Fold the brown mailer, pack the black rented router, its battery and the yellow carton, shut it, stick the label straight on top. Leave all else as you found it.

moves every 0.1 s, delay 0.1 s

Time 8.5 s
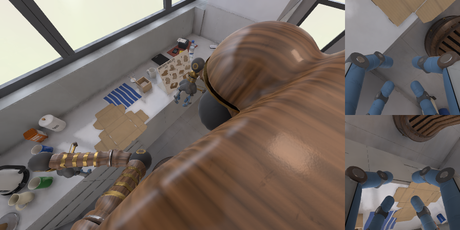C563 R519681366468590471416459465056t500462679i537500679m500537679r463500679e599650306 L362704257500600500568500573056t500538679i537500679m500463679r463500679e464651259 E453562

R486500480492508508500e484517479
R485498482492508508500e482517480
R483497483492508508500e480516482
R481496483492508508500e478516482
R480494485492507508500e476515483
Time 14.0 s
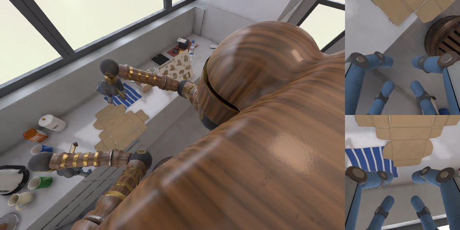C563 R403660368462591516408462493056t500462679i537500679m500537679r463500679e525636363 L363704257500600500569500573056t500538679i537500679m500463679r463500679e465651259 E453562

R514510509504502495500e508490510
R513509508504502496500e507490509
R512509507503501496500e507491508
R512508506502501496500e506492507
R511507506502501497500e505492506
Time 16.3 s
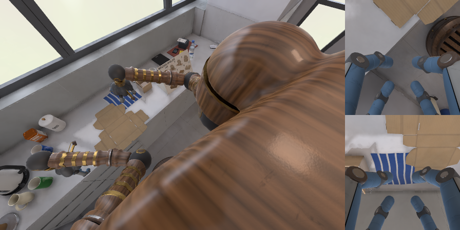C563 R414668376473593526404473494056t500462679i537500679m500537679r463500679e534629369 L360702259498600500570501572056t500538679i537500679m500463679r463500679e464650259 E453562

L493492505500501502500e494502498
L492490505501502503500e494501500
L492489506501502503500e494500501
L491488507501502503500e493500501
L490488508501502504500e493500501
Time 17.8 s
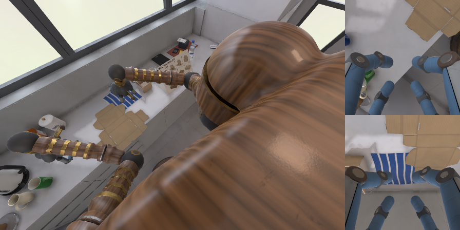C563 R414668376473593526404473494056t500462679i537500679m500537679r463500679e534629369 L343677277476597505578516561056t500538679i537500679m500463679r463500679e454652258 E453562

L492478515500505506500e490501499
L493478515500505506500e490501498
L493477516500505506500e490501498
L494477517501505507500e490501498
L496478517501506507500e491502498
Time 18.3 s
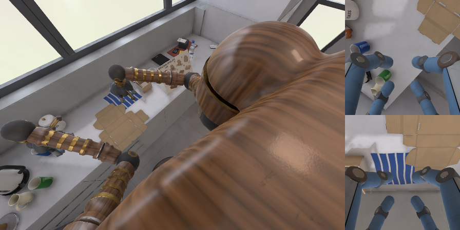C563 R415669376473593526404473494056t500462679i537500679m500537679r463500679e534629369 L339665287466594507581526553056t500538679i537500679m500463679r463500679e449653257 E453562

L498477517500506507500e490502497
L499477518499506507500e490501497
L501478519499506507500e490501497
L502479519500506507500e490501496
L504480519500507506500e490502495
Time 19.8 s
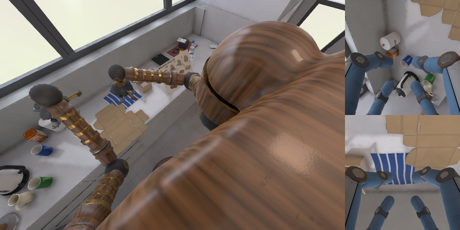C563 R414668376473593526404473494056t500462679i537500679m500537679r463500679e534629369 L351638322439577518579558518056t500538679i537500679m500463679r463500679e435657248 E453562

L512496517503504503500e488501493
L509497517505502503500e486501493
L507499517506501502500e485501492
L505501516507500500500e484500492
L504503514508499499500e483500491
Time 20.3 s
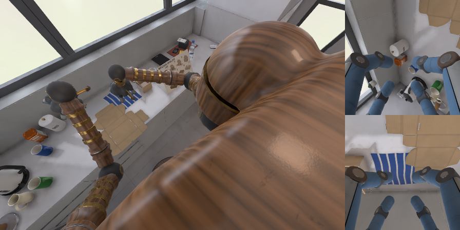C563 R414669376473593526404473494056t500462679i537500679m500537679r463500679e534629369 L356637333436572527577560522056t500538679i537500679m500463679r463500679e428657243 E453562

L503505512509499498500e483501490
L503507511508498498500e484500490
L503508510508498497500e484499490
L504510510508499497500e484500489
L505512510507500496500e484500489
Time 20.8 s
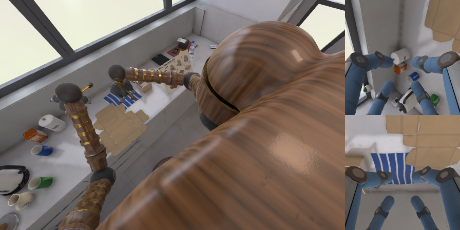C563 R415669376473593526404473494056t500462679i537500679m500537679r463500679e534629369 L358641340438571534578553532056t500538679i537500679m500463679r463500679e419658237 E453562

L506513510506501495500e483498490
L507514510506502494500e482497489
L508514510505504493500e481497489
L508514510504505491500e480496490
L509514509504507490500e479495490
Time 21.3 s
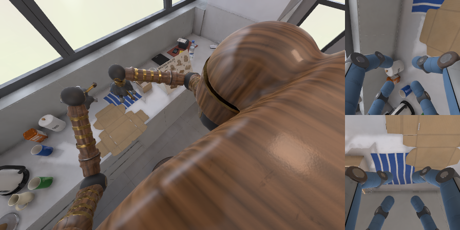C563 R415668376473593526404473494056t500462679i537500679m500537679r463500679e534629369 L363651348450574544586539532056t500538679i537500679m500463679r463500679e410657231 E453562

L511514508503508490500e478494488
L512514506502509490500e477493488
L512514503502509489500e476492487
L512515500501509487500e476491486
L512514497500509487500e476490485
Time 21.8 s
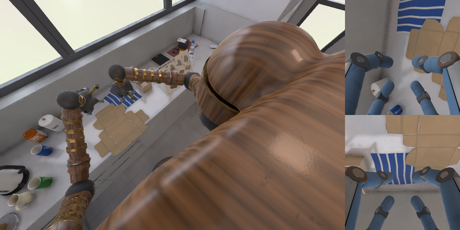C563 R415668376473593526404473494056t500462679i537500679m500537679r463500679e534629369 L370659351470580552595522521056t500538679i537500679m500462679r463500679e399654224 E453562

L513515494500509487500e477491484
L513516491500508486500e478491482
L513516487499507486500e479491481
L512515484499506485500e479490481
L512516482498505485500e480490480
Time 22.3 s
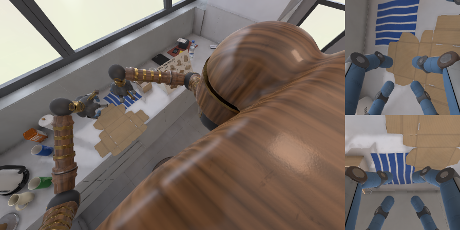C563 R415668376473593526404473494056t500462679i537500679m500537679r463500679e534629369 L378669346497585553600498508056t500538679i537500679m500462679r463500679e389650213 E453562

L511515480498504485500e481490480
L511514478497503484500e483490479
L510513476497502484500e484490479
L509512475497502485500e484489478
L509512473496501485500e484489478
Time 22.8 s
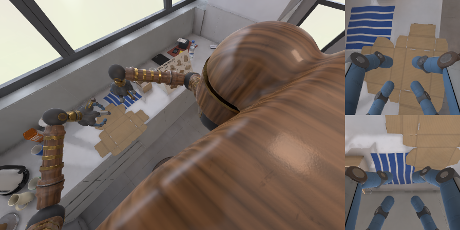C563 R415668376473593526404473494056t500462679i537500679m500537679r463500679e534629369 L386678333525584548595469505056t500538679i537500679m500462679r463500679e381646200 E453562

L506510472496500486500e484487478
L503509470495499487500e484485478
L499508469494499490500e482481478
L494507471494499495500e480479481
L490504475494500500500e479477487
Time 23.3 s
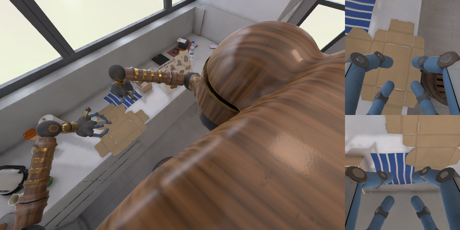C563 R415669376473593526404473494056t500462679i537500679m500537679r463500679e534629369 L387684319537583542588454512056t500538679i537500679m500462679r463500679e373638186 E453562

L487502480494501504500e479477493
L484500484495501507500e481477497
L483499488495501509500e482477500
L482497490496502511500e483477503
L482495492496502511500e484479504
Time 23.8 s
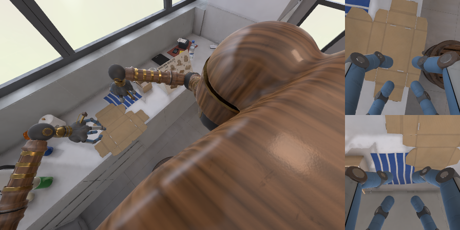C563 R415668376473593526404473494056t500462679i537500679m500537679r463500679e534629369 L376684310524591533595470514056t500538679i537500679m500462679r463500679e363626182 E453562

L482494493497502512500e485479505
L483493495497502512500e487480505
L482492496498502511500e488480506
L483491497498502511500e488481506
L485491498498501511500e489482506
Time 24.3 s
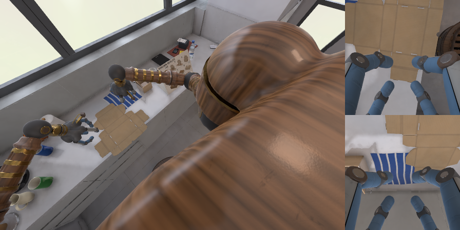C563 R415668376473593526404473494056t500462679i537500679m500537679r463500679e534629369 L366681308507596528599490511056t500538679i537500679m500462679r463500679e356615183 E453562

L486490498499501510500e491483506
L486489499499502510500e492484506
L487490499499502509500e492485506
L488490499499501509500e492484506
L489490499499501508500e494487505
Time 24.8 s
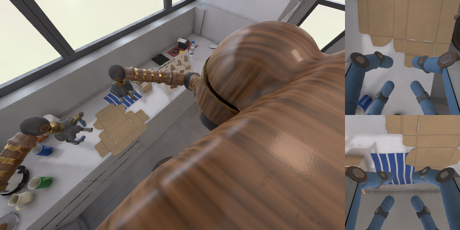C563 R415668376473593526404473494056t500462679i537500679m500537679r463500679e535629369 L358676307490596526599508509056t500538679i537500679m500462679r463500679e352606185 E453562

L490490500500501507500e495489505
L492491500500501507500e495489505
L493491500500501506500e495489505
L493492500500501505500
L494493500500501505500
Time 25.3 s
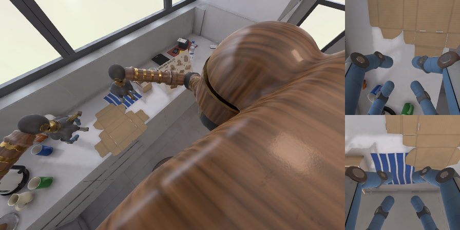C563 R415668376473593526404473494056t500462679i537500679m500537679r463500679e534629369 L352671307479594526598520507056t500538679i537500679m500462679r463500679e349600186 E453562

L496494499500500504500
L496494499500500503500
L497495500500501503500e497491505
L498496500e497491505
L499497499500500502500e499497504
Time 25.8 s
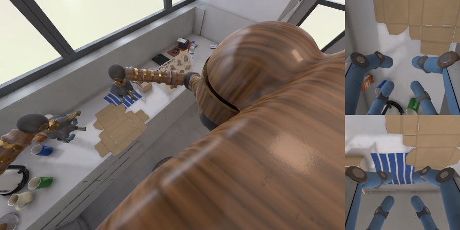C563 R415668376473593526404473494056t500462679i537500679m500537679r463500679e535629369 L349669308474593526597526506056t500538679i537500679m500462679r463500679e348597187 E453562

L500498499
hold
hold
E501500
E516496
E544490
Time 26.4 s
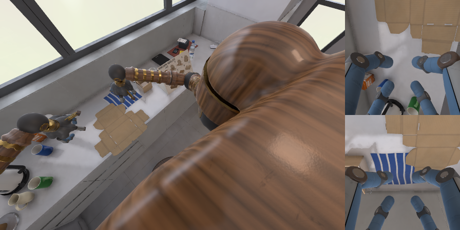C563 R417668377473593526404473496056t500462679i537500679m500537679r463500679e537629369 L350669310473593526596526504056t500538679i537500679m500462679r463500679e347597189 E454562

E578482
E607475
E623471
E623472
E606476
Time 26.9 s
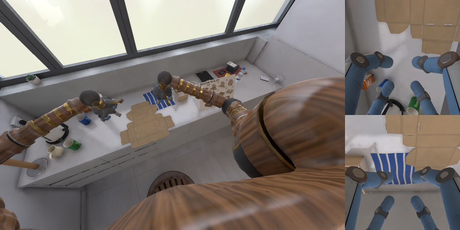C555 R506671398490593536415473546056t500462679i537500679m500537679r463500679e604632329 L414671375491593536585526454056t500538679i537500679m500462679r463500679e349600273 E485555

E574483
hold
hold
hold
hold
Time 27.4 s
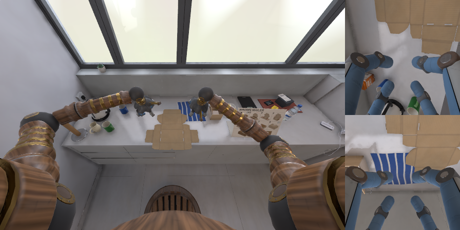C552 R549673391500593537430473566056t500462679i537500679m500537679r463500679e627634299 L454673392500593537570526434056t500538679i537500679m500462679r463500679e366601310 E500552

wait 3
R500501499 L500501499
R500504499e498503503 L500504499e502505502
R500510499e499509503 L500509499e502511502
R500515499e499515503 L500515499e502517502
R501519499e498519502 L501519499e502521502
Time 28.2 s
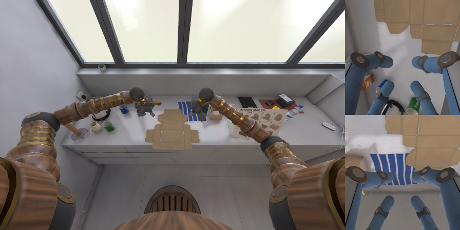C552 R549673391500593537430473566056t500462679i537500679m500537679r463500679e627635300 L454673392500593537570526434056t500538679i537500679m500462679r463500679e366602310 E500552

R501523499e498522501 L501523499e503523501
R500524498e498522501 L500524498e503524501
R500523498e498522502 L500523498e502523501
R500520499e498521502 L500521499e502522502
R500520499e498520503 L500519499e502521502
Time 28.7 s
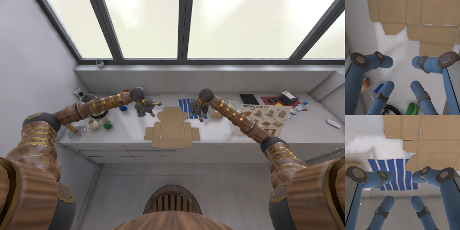C552 R549674391500593537430473566056t500462679i537500679m500537679r463500679e627635299 L455674392500593537570526434056t500538679i537500679m500462679r463500679e366603310 E500552

R500520499e498520503 L500519499e502521502
R500520499e498521502 L500520499e502522502
R500520499e498521502 L500521499e502522502
R500520499e498520502 L500521499e502522502
R501519499e498519503 L500518499e502520502
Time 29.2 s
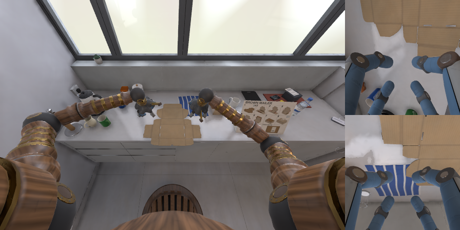C552 R549674391500593537430473566056t500462679i537500679m500537679r463500679e626634299 L455675392500593537570526434056t500538679i537500679m500462679r463500679e366602310 E500552

R501520499e498520502 L500519498e502521502
R500520499e498520502 L500520498e502521502
R500519498e498519503 L500520499e502521502
R500519498e499519503 L500519499e502521502
R500520499e498520503 L500519499e502522502
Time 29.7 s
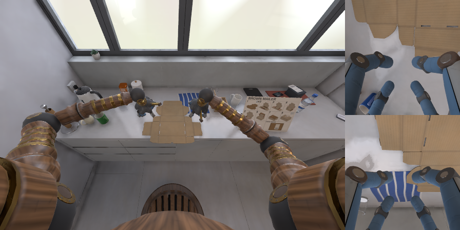C552 R549674391500593537430473566056t500462679i537500679m500537679r463500679e627635299 L454675392500593537570526434056t500538679i537500679m500462679r463500679e366603310 E500552

R500520499e498521502 L500520499e502521502
R500519499e498520502 L500519499e502521502
R501516499e499518503 L501516499e502519502
R501511499e499514504 L501511499e501514503
R500505499e499508504 L500505499e502508502
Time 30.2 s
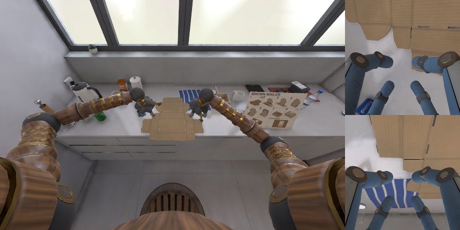C552 R550673391500593538430473566056t500462679i537500679m500537679r463500679e627633300 L455673392500593537570526434056t500538679i537500679m500462679r463500679e366601310 E500552

hold
hold
hold
hold
hold
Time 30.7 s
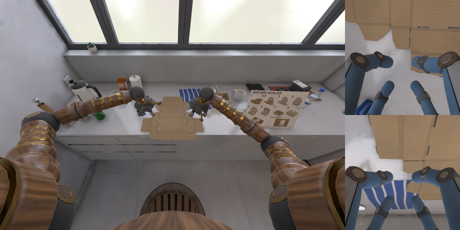C552 R549672391500593537430473566056t500462679i537500679m500537679r463500679e627633300 L454673392500593537570526434056t500538679i537500679m500462679r463500679e366601310 E500552

R504507503t500501500i499500500m500499500r501500500 L497507503t500498499i498500499m500502499r502500499
R508514508t500505498i492500497m500492497r509500497 L494514508t500493497i490500496m500510496r509500496
R509517510t500502500i498500500m500498500r502500500 L493517510t500495500i496500500m500505500r504500500
R509517511t500504500i496500500m500496500r504500500 L493516510t500495499i493500498m500507498r507500498
R508516510t500502501i498500501m500498501r502500501 L493516510t500502501i503500502m500497502r496500502e504504502
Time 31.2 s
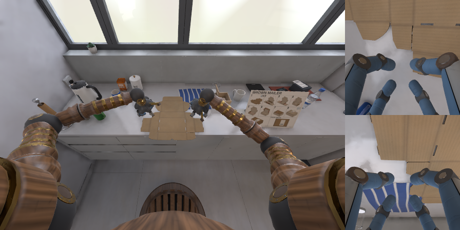C552 R553680396500593537430473566049t500465678i534500678m500534678r467500678e627635298 L452680397500593537570526434044t500532678i532500678m500469678r468500677e367605309 E500552

R508516510t500504501i496500501m500496501 L493516510t500497501i498500501m500502501r501500502
R509516510t500504500i496500500m500496500r504500500 L493516509t500498501
R509516510t500505500i495500500m500495500r504500500 L493517509i497500501m500503501r503500501
R508517510t500505500i495500500m500495500r504500500 L493517510t500495500i496500500m500504500r505500500
R508518510t500504500i495500500m500495500r504500500 L494517510i495500500m500505500r506500500e507506503
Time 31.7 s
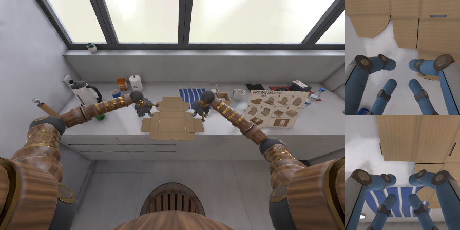C552 R558689402500593537430473566037t500472679i528500679m500528679r472500679e626636298 L448689403500593537570526434039t500529679i530500679m500471679r470500679e369608309 E500552

R506520508t500504498i493500497m500493497r507500497 L496519508t500497500i497500500m500503500r503500500e507506503
R503520505t500512494i482500491m500482491r518500491 L497520506t500493497i488500495m500512495r512500495e508510502
R501517503t500501499i498500499m500498499r502500499 L499517503t500499500i498500500m500502500r502500500e507509502
R501512501t500505498i492500497m500492497r507500497 L500513501t500495498i493500497m500507497r508500497
R500510500t500508496i489500494m500489494r510500494 L500510499t500491496i488500494m500512494r513500494
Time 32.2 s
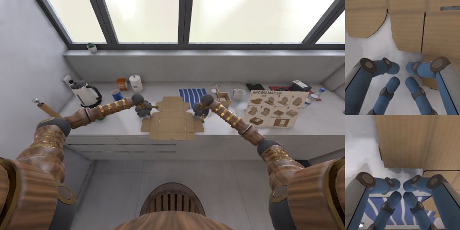C552 R559699405500593537430473566020t500479676i518500675m500518675r481500675e624639297 L446699406500593537570526434025t500523678i522500677m500478677r478500678e372612310 E500552

R500509499t500511495i485500491m500485491r515500492e498500502 L500508499t500502501i503500501m500497501r497500501
R500505499t500493504i511500505m500511505r491500505 L500505499i506500503m500494503
Rt500489506r487501508 Li510500505m500490505
Rm500513507r487501507
Rt500493504 L500501499t500507504r495500502
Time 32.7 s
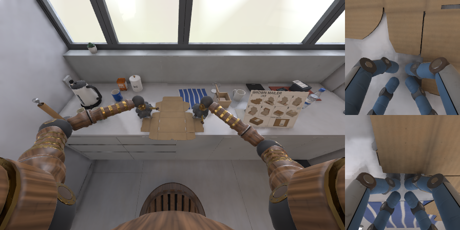C552 R559702406500593538430473566023t500480676i521500677m500523678r477500678e624639297 L446701406500593538570527434025t500520676i524500678m500476678r478500677e372613310 E500552

R500501498t500493504i504500502 L500501498t500507504r495500503
R500499493t500492504i504500502 L500499492500499500500t500508504r495500503
R500498488i504500502 L500498485t500509504r495500503
R500499484500499500500t500492504i504500502 L500499482
R500500482t500493503i501500501 L500500481t500507503r496501501e495500494
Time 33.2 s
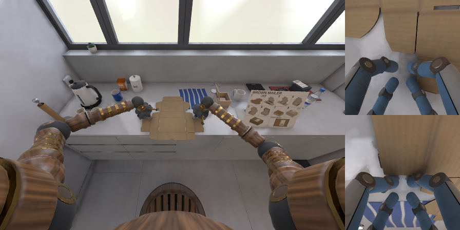C552 R559701401500593538429473565029t500476679i526500679m500524679r475500679e625640294 L446700401500593538571527435030t500525679i525500678m500476679r474499680e370614307 E500552

R500500479 L500501478e494500493
R500501477t500494502i499500499 L500501476e494503491
R500501479 L500501477r499501500e495504492
R500501482 L500501481r500501500e496503494
R501501489 L500502489t500504502
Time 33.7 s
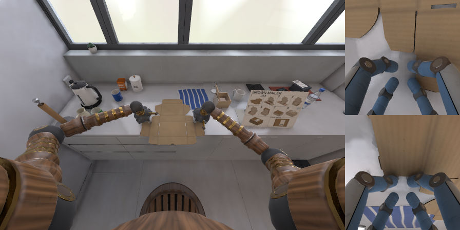C552 R559700392500592538429473565031t500474679i525500678m500524679r475500679e628643286 L446700391500592538571527435031t500526679i525500678m500476679r473500680e365615302 E500552

L500502495r502500500
Rt500496502 Lr502500499
hold
R500499499 L500499499
R499489499t500497502 L500490500
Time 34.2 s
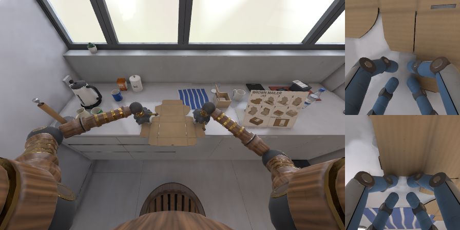C552 R559700391500593538429473565031t500474680i525500678m500524679r475500679e628643286 L446700391500593538571526435031t500526680i525500678m500476679r475500679e365615301 E500552

R496479498501500500500t500501500i499500500m500499500r501500500 L500481501499500500500t500506501i502500500m500497500r498500500
R483480486504499500500t500507497i496500498m500495498r504500498 L499479504498502495500t500500498
R469489471506499500500t500511495i490500496m500489495r510500496e494509491 L499484506497504489500t500498498i503500500r498500500e491492494
R462496464507500500500t500502499i500500501m500499500r499500500e491514487 L497491507496505486500t500499498i504500500m500497500r497500500e490496490
R461498463508500500500t500505498i495500498m500494498r506500498 L496496507496505485500t500501499m500497500r496500500e493501489
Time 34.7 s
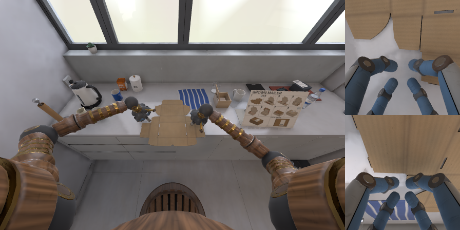C552 R548693381499589545429468562018t500480677i519500676m500517676r481500676e626646283 L446692393514593533570514430036t500529679i527500678m500473678r473500679e361611299 E500552

R460500463507499500500t500498502i504500503m500504503r497500503 L497500507496505484500t500503499i504500500m500496500r495500500e495506489
R461500464507499500500t500501499i498500499m500498499r502500499 L497501508496506484500t500502500e498508491
R462500464507499500500t500508496i487500494m500488494r512500494 L498502508496506484500t500504500i505500500m500495500r496500500e501511493
R462499463508499500500t500503501i498500501m500499501r502500501 L498501508496505484500r497500500e505514495
R462499463508499500500t500502500i497500499m500497499r503500499 L498502507496505484500t500505500i505500500m500495500r495500500e508516497
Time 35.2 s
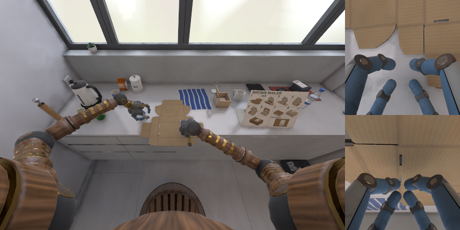C552 R526692362498582558428459556008t500485675i513500675m500512674r487500674e619655276 L446693397544587522563488423046t500533678i533500678m500467678r467500679e360616294 E500552

R462500463507499500500t500505497i492500495m500491495r509500495 L498502507496506484500r497500500
R464503465507499500500t500500501i502500502m500503502r498500502 L498502507496506484500t500505500i505500500m500495500r495500500
R468506470506499500500t500504499i495500498m500495498r505500498 L498502507496505485500
R481513481504500500500t500505498i492500496m500492496r508501496 L499503507496505485500t500505500i505500500m500495500r495500500
R493519492t500497501i504500502m500504502r496500502 L500503507495505485500
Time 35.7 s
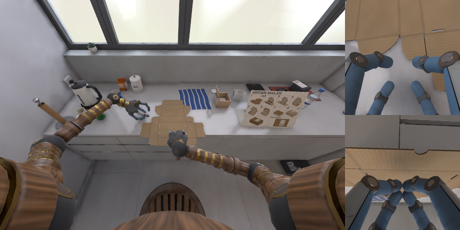C552 R508697346498574567427453549004t500487676i511500675m500511675r489500675e610660275 L446694402572569508545462419060t500540678i540500678m500461678r461500679e369625296 E500552

R500517498t500498501i502500501m500502501r498500501 L500503507495505485500t500504500i505500500m500495500r495500500
R501512499t500496503i505501504m500506504r495500504 L500502506496505486500
R502509499t500501500i499500500m500499500r501500500 L500501503498503491500
R501507499t500508495i488500493m500488493r512500493 L501499500500501497500
R501504499t500498502i501500501m500502501r499500501
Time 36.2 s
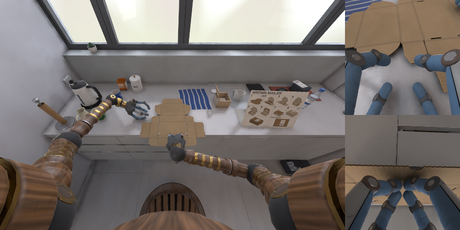C552 R508702345498574567427453550006t500487676i513500676m500512676r487500676e610660274 L445695404583555501533452419067t500543678i544500678m500457678r457500679e378629302 E500552

Rt500495504
Rt500494504
Rt500495503
Rt500496502
Rt500495502
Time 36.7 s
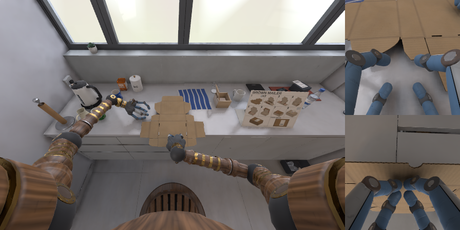C552 R508703345498574567427453550012t500485678i516500679m500517679r484500679e611660274 L446695404583556501533452419067t500543678i544500678m500456678r457500679e378629302 E500552

hold
Rt500495502 L502498499
hold
L501499499
hold
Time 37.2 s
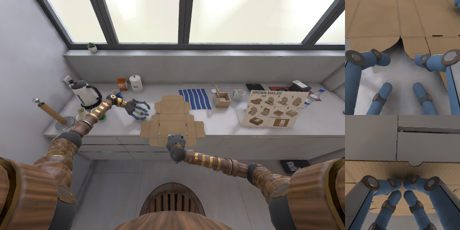C552 R508703345498574567427453550014t500483679i516500679m500517679r484500679e611660274 L446694404583556501533452419067t500543678i544500678m500456678r457500679e378629302 E500552

hold
L516499499e503499505
Rt500497502 L531499499e507501506
L537498499e510503507
L536498500e511503507
L536499499e511504507
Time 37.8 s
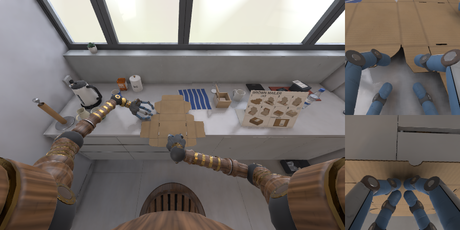C552 R508703345498574567427453550015t500483679i516500679m500517679r484500679e611660274 L460694404583556501533452419067t500543678i544500678m500456678r457500679e380630304 E500552

L534499499t500498500i498500500m500502500r502500500
L528499499i496500499m500504499r504500499
L521499499t500491497i487500496m500513496r514500496
L518499499t500497500i497500500m500503500r503500500
Rt500498501 L516499499t500497499i497500499m500503499r504500499
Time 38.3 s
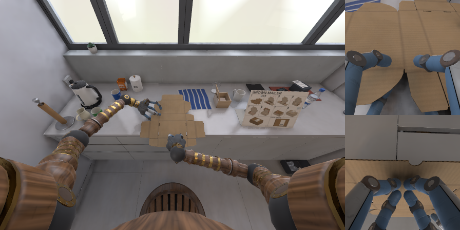C552 R508702345498574567427453550015t500482679i516500679m500517679r484500679e611660274 L473694404583556501533452419055t500538677i537500677m500463677r464500677e385632306 E500552

L511499499t500492497i489500496m500511496r511500496
L506499499t500482492i475500488m500525488r525500488
Lt500479490i470500484m500530484r530500484
Rt500500499 Lt500486493i479500489m500521489r521500488
Rt500501499 Lt500493498i489499496m501510496r511501495
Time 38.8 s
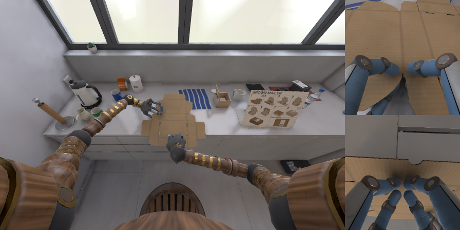C552 R508703345498574567427453550016t500481680i516500679m500517679r484500679e611660274 L477694404583556501533452419014t500519669i517502668m498485667r484499668e386632307 E500552

L502499499t500500502i494497499m502503501r505501499
Lt500499502i493496499m502504500r506501499
Lt500496498i489496494m502509495r511501494
Lt500496498m502510494
Lt500496497i488496492r512502492
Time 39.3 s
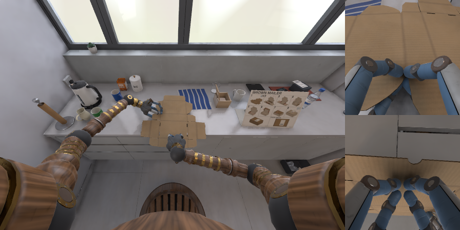C552 R508702345498574567427453550015t500483679i516500679m500517679r484500679e611660274 L477694404583555501533452419010t500516670i515504669m498487669r486498669e386632307 E500552

hold
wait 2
Rt500500501
hold
R500495500
R500490500
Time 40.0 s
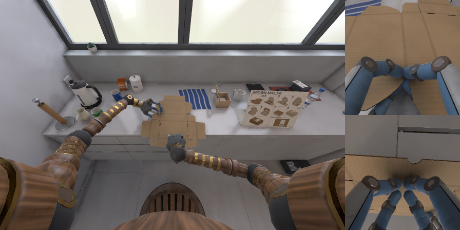C552 R508702345498574567427453550014t500483679i516500679m500517679r484500679e610660274 L477694404583555501533452419009t500515669i514504669m498487668r487498669e386632307 E500552

R501488499 Lm502510494
R501487500t500502499i499500500m500498500r501500500 Li490496494
R500488507503500500500t500504498i496500498m500496498r504500498 Lm502509494r510501493
R499489514505500501500t500509496i490500495m500490495r510500495
R500493520507500501500t500502500i499500500m500499500r501500500
